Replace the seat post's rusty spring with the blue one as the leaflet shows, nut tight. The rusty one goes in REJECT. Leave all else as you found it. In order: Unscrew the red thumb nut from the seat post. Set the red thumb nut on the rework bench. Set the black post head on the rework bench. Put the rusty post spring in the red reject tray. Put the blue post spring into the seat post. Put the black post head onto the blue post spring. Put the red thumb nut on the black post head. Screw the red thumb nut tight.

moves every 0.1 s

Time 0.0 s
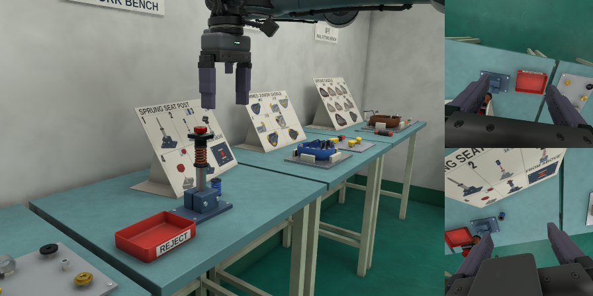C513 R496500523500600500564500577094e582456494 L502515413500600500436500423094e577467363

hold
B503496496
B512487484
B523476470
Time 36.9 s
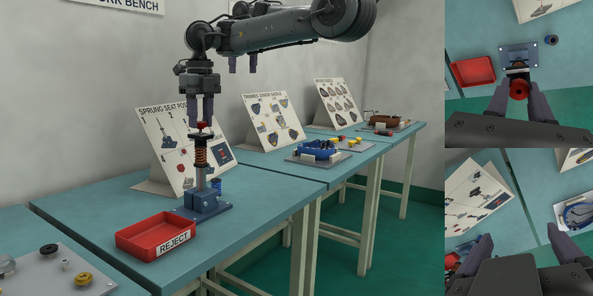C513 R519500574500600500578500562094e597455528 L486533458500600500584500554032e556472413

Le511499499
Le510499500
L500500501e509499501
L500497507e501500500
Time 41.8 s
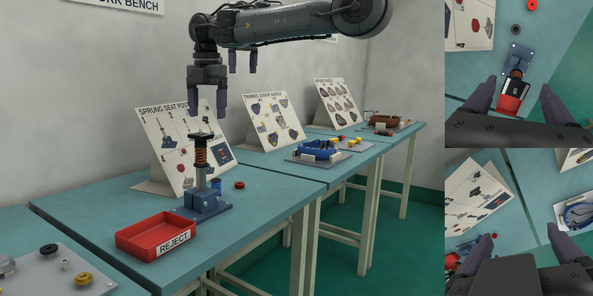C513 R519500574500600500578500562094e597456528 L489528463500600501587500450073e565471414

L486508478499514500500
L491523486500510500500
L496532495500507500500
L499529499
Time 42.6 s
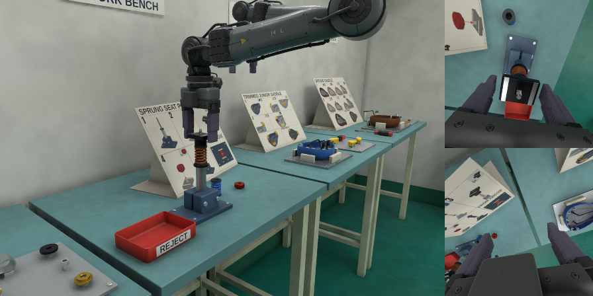C513 R519500574500600500578500562094e597456528 L486542458500600500577500436067e563471414

L500500500
hold
hold
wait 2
L500491500
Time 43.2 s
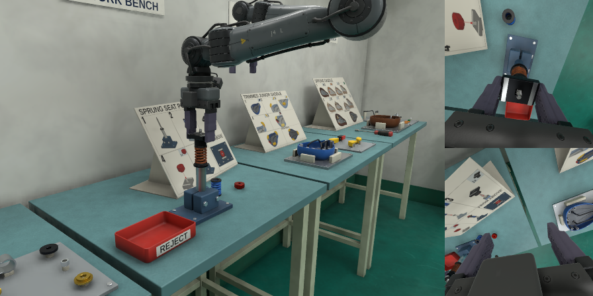C513 R519500574500600500578500562094e597456528 L486542458500600500577500436055e563471414

L500481500
L500475500
L500474501
L502476504
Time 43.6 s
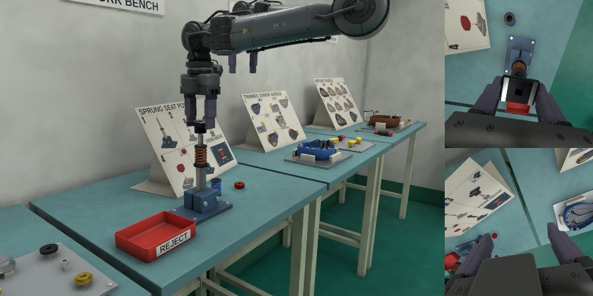C513 R519500574500600500578500562094e597456528 L486532458500600500577500436055e565471415

L506482509
L516497519
L524513527
L529526527
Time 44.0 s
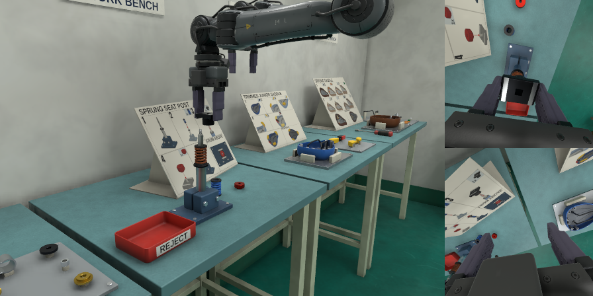C513 R519500574500600500578500562094e597456528 L492531466500600499577500436055e564470412

L531533524
L531538520
L530541516e489500491
L526544512e488501496
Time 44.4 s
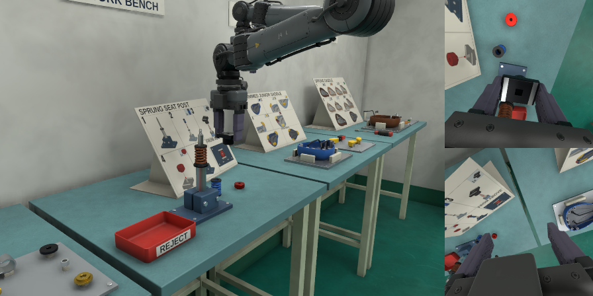C513 R519500574500600500578500562094e597456528 L504545474500600499577500436055e559470406

L523547509e490502502
L519549507e491503508
L515549505e491504513
L510548502e491504517
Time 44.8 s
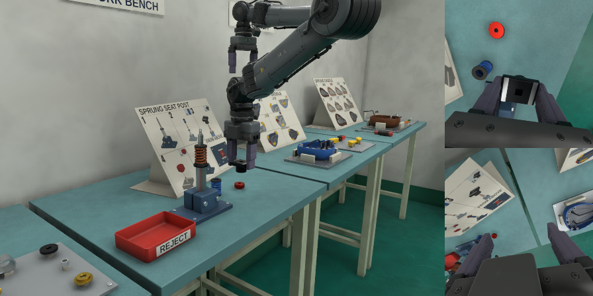C513 R519500574500600500578500562094e597456528 L514569478500600499577500436055e554472409

L507545501e490504520
L502536500
L500526500
L500518500
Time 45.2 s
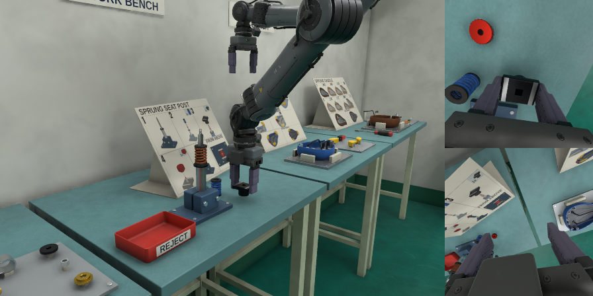C513 R519500574500600500578500562094e597456528 L516585478500600500577500436055e550473417

L501512500500500500511
L500505500
L500501500
hold
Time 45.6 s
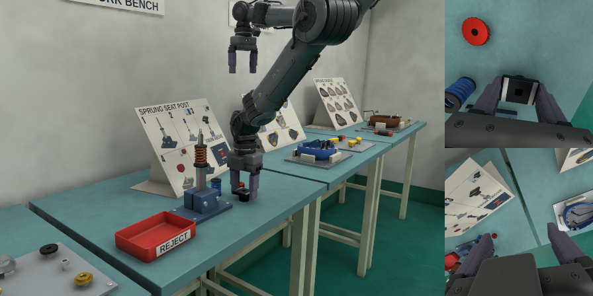C513 R519500574500600500578500562094e597456528 L516588478500600500577500436055e549473419

hold
hold
hold
hold
L499488500
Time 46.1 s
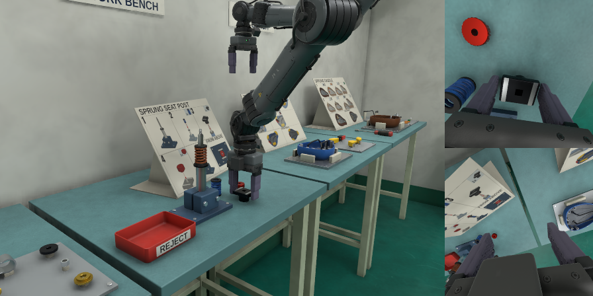C513 R519500574500600500578500562094e597456528 L516588478500600500577500436066e549473419

L498474500500501500484
L490462497
L481455495
L474453492e505497482
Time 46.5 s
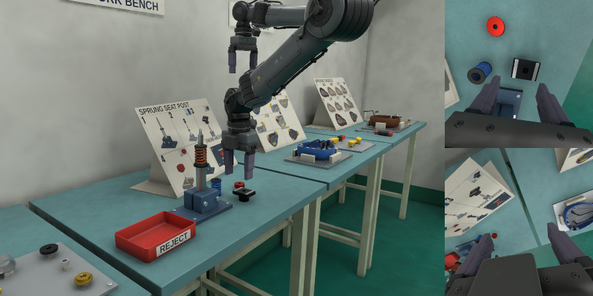C513 R519500574500600500578500562094e597456528 L510570477500600500576500435054e553472411

L471454489e506497487
L470455485e509498493
L471456483
L471457481500501500500
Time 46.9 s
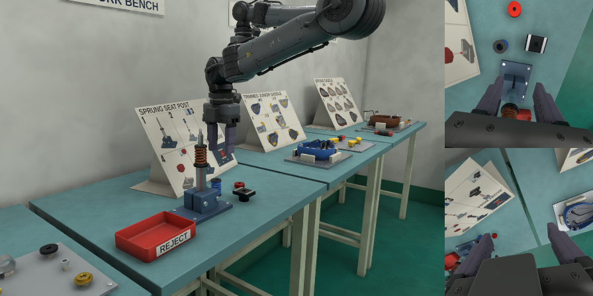C513 R519500574500600500578500562094e597456528 L497551471500600500576500435050e557471408

L472458478
L474460475
L477465475
L485482481
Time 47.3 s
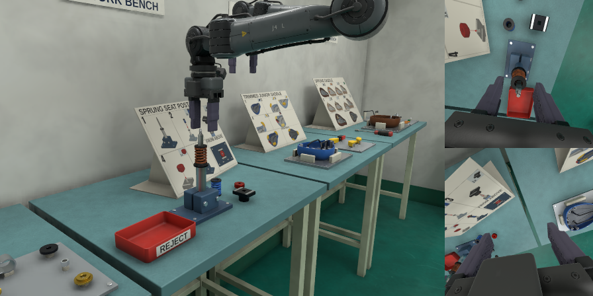C513 R519500574500600500578500562094e597456528 L487535460500600501576501435050e565471415

L492502488499501500500
L497523494
L499536498
L500533499500500500500
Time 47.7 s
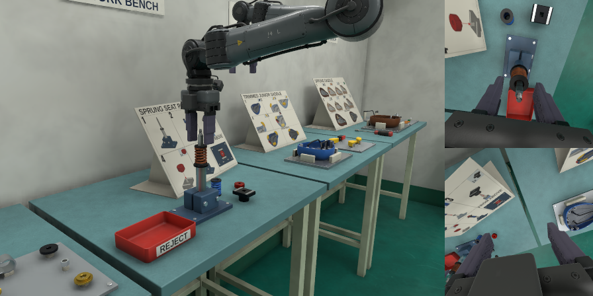C513 R519500574500600500578500562094e597456528 L486546458500600500575500434050e562471414

L500522500500500500469
L500511501500499500500
L500503500501497500500
hold
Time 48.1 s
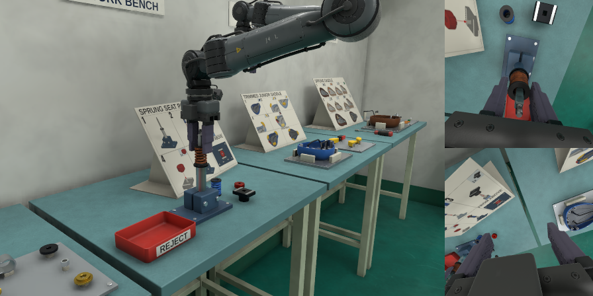C513 R519500574500600500578500562094e597456528 L486550458500600500577500436033e560472413

hold
hold
hold
hold
L500489500
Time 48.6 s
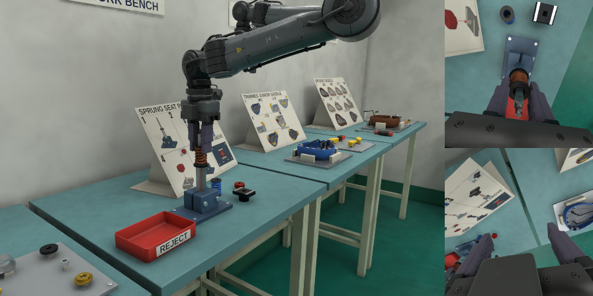C513 R519500574500600500578500562094e597456528 L486549458500600500577500436032e560472413

L500477500
L500468500
L500462500
L500460501
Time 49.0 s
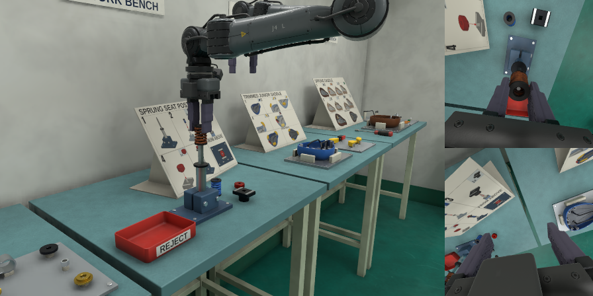C513 R519500574500600500578500562094e597456528 L486534458500600501577500436032e565471416

L499462500499500500500
L494473497
L486487493e495502516
L476499484
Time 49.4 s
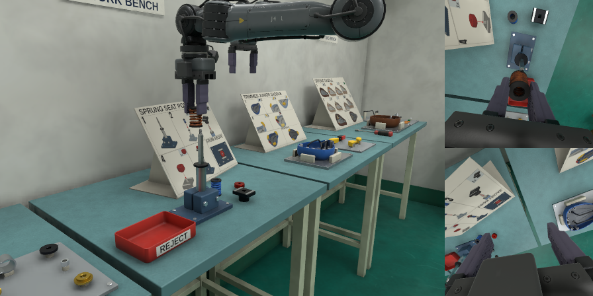C513 R519500574500600500578500562094e597456528 L482525456500600500577500436032e566471422

L468508475
L467514467
L472519464
L479524462
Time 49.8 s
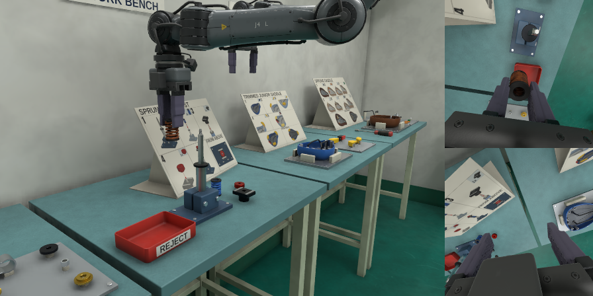C513 R519500574500600500578500562094e597456528 L469532441501600500577500436032e557473426

L485528462
L490532464
L494536468
L498541472
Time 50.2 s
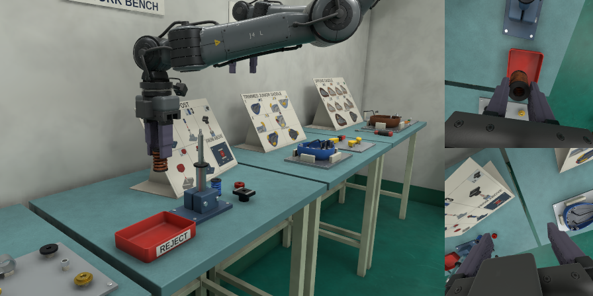C513 R519500574500600500578500562094e597456528 L465547426500600500577500436032e553473422

L500544477
L502546484
L502545490e485499484
L501536495e485499488
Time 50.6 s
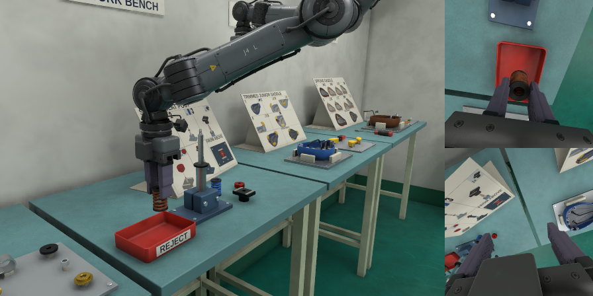C513 R519500574500600500578500562094e597456528 L466567420500600500577499436032e547473415

L500525498
L500513501
hold
hold
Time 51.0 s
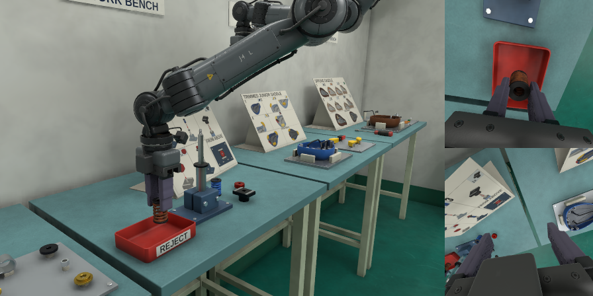C513 R519500574500600500578500562094e597456528 L466572419500600500577500436032e544473414

L500507500
L500516500
L500519500
L500517500
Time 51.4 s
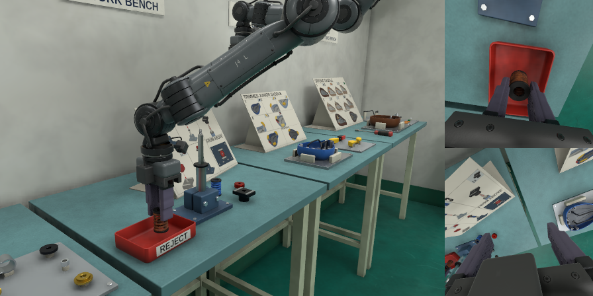C513 R519500574500600500578500562094e597456528 L466579419500600500577500436032e540473413

L500515501
L499512500500500500511
L499506500
hold
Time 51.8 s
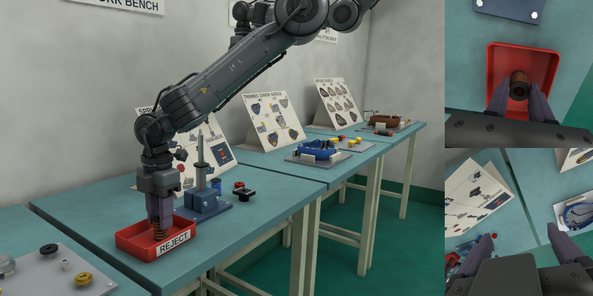C513 R519500574500600500578500562094e597456528 L465583420500600500577500436039e536472414

hold
L501500500
hold
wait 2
L500489500
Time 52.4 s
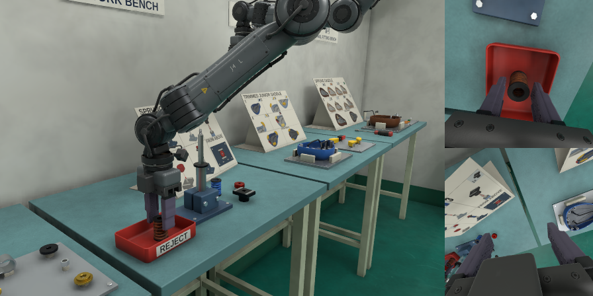C513 R519500574500600500578500562094e597456528 L466583420500600500577500436043e536472414

L499477502500500500518
L494470510
L487468519
L481472532
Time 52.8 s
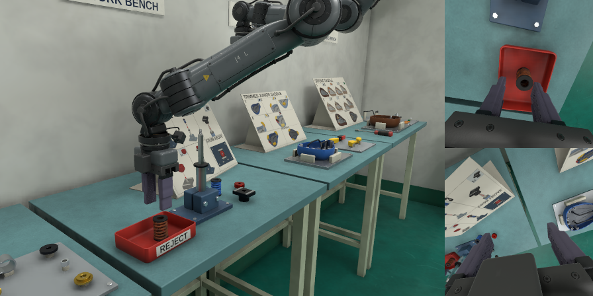C513 R519500574500600500578500562094e597456528 L463571424500600500577500436043e542473416

L479480541
L481487546
L485491548
L492494550
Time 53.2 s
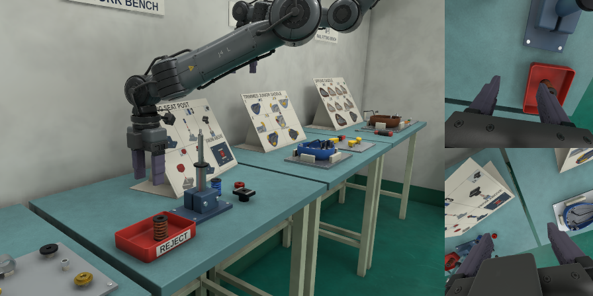C513 R519500574500600500578500562094e597456528 L455564443500600500577500436061e535473423

L499497551
L508500551
L515502549
L524505545e505500510
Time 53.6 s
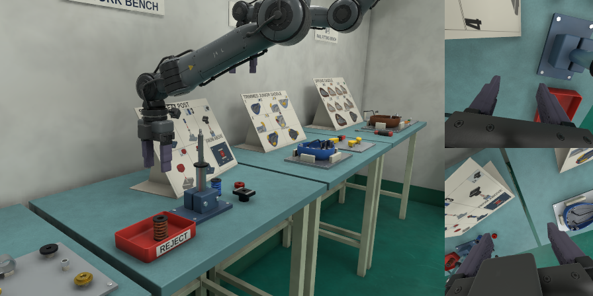C513 R519500574500600500578500562094e597456528 L457563466500600500577499436061e532472430

L531506540e510501506
L538508533
L542508529
L545509523
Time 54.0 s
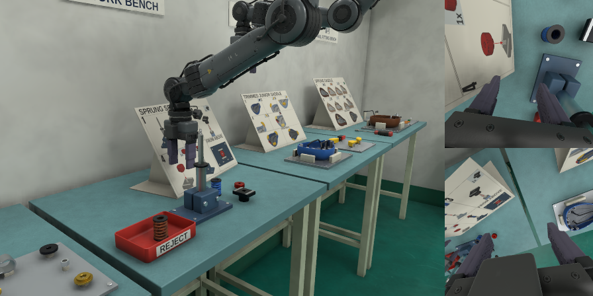C513 R519500574500600500578500562094e597456528 L473566481500600500577500436061e538473432

L547512518
L545514514
L539516510
L525517504
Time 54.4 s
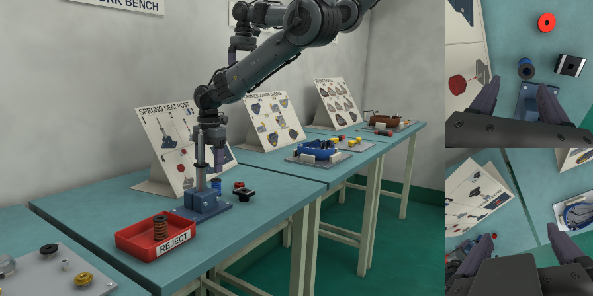C513 R519500574500600500578500562094e597456528 L492573488500600500577500436061e547473432

L510516501
L502510501
hold
hold
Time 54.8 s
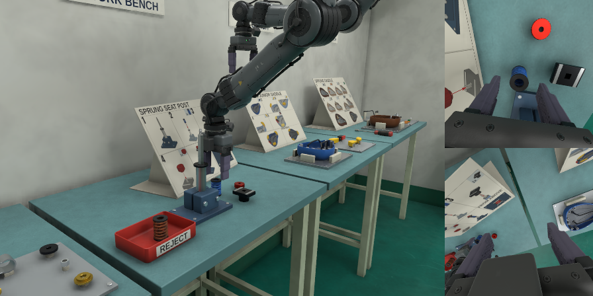C513 R519500574500600500578500562094e597456528 L495577489500600500577500436061e547473433

hold
L500504500500500500489
L501508501
L501510501
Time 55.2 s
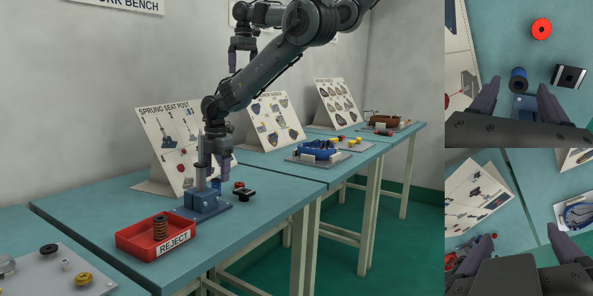C513 R519500574500600500578500562094e597456528 L495579489500600500577500436054e546473434

L500510501
L499510500
L499509500
L500505500
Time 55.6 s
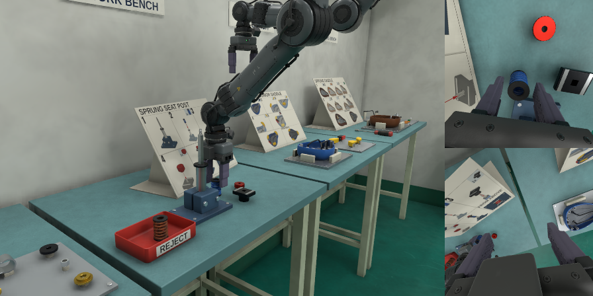C513 R519500574500600500578500562094e597456528 L495584489500600500577500436050e544473437

hold
hold
L500500499500500500469
L500500500
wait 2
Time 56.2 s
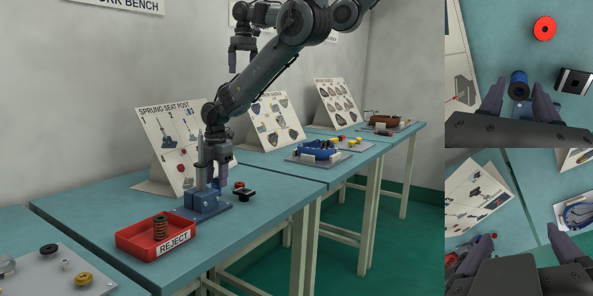C513 R519500574500600500578500562094e597456528 L495584489500600500577500436038e544473437

hold
hold
L500498500
L500488500
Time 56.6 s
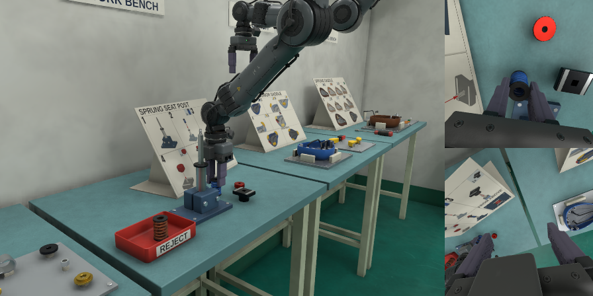C513 R519500574500600500578500562094e597456528 L495583489500600500577500436032e544473437

L500476500e510501484
L500463499
L499454498
L499450497
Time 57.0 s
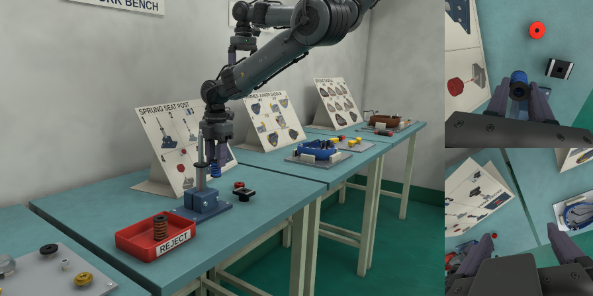C513 R519500574500600500578500562094e597456528 L495565488500600500577500436032e550473429

L498449495
L497449491
L496449489
L495450484
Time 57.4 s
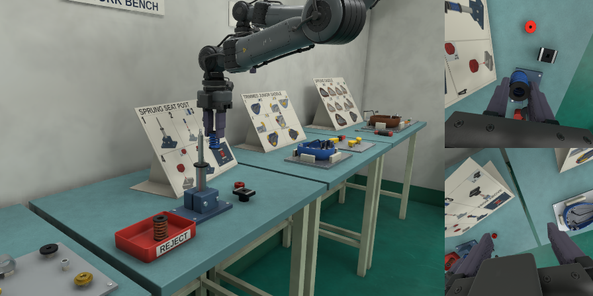C513 R519500574500600500578500562094e597456528 L494543484500600500577500436032e553473419

L493453479
L491458472
L488464465
L486475459
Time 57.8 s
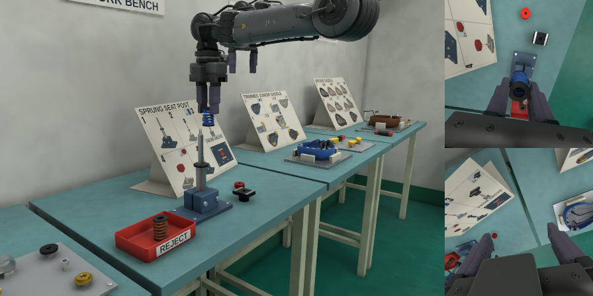C513 R519500574500600500578500562094e597456528 L490525471500600500577500436032e556472412

L487485458
L490496467
L493503479
L497504491
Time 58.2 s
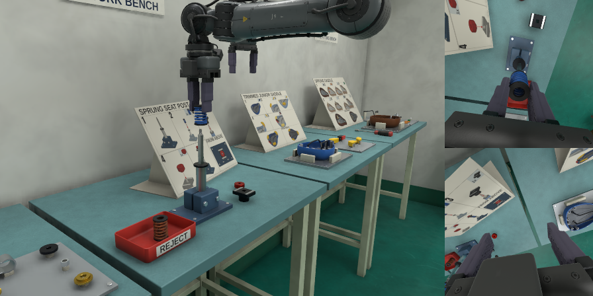C513 R519500574500600500578500562094e597456528 L486524458500600500577500436032e562471411

L499502497
hold
hold
L499507500
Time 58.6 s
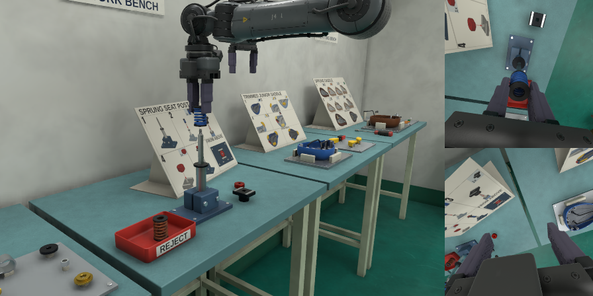C513 R519500574500600500578500562094e597456528 L486524458500600500577500436032e563471411

L499515500
L500519500
L500521500
L500529500
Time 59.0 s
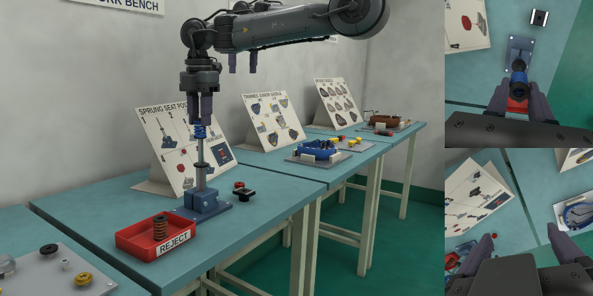C513 R519500574500600500578500562094e597456528 L486534458500600500577500436032e563471413

L500537500
L500533500
L500525500
L500518500
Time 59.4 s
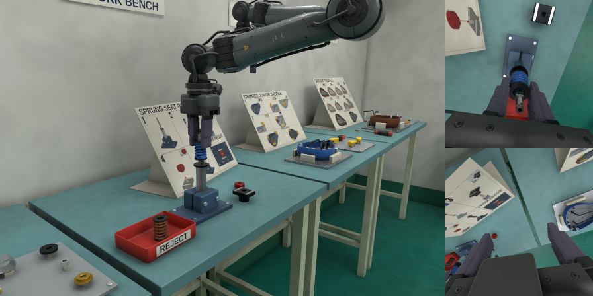C513 R519500574500600500578500562094e597456528 L486547458500600500577500436032e564471418

L500513500500500500511
L499507500
hold
hold
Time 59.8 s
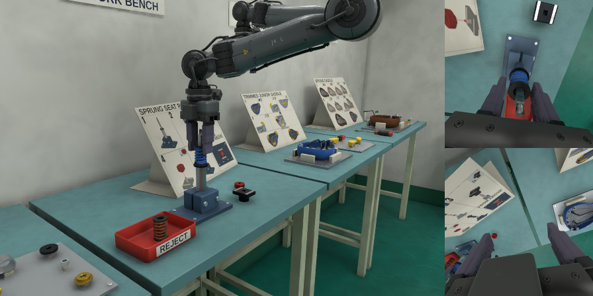C513 R519500574500600500578500562094e597456528 L485550458500600500577500436043e563471419

hold
hold
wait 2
L501489500
L501477500
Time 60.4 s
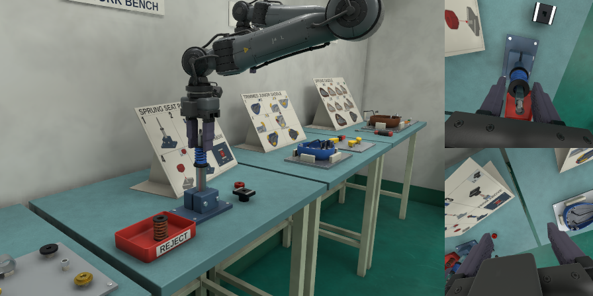C513 R519500574500600500578500562094e597456528 L486546458500600500577500436043e564471418

L500468499
L500465500500500500537
L503476503
L508492506
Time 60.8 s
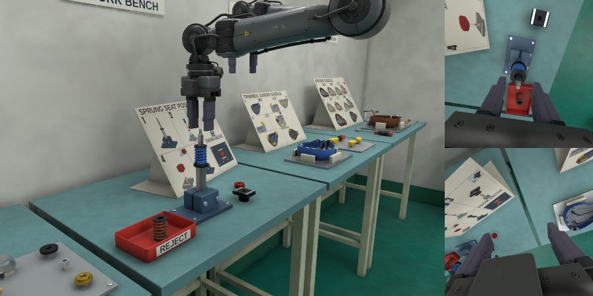C513 R519500574500600500578500562094e597456528 L487535459500600500577500436043e564471413

L517511511
L524526515
L528535518
L528537519e504499499
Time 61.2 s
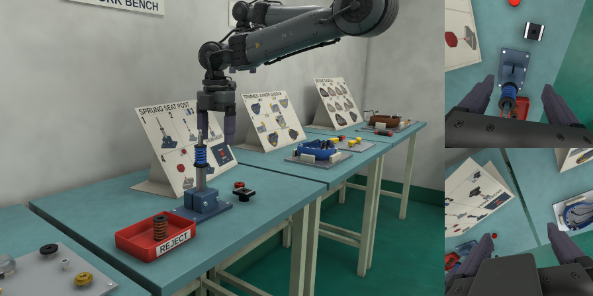C513 R519500574500600500578500562094e597456528 L497546466500600500577500436080e566470412

L528538519e502500501
L527538517e501501506
L526539518
L525540517
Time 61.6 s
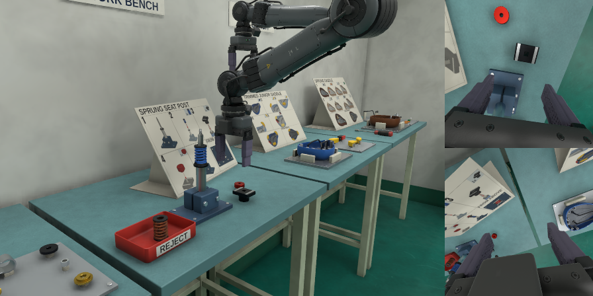C513 R519500574500600500578500562094e597456528 L509564474500600500577500436080e566471415

L523541515
L520540513
L512533508
L505524503
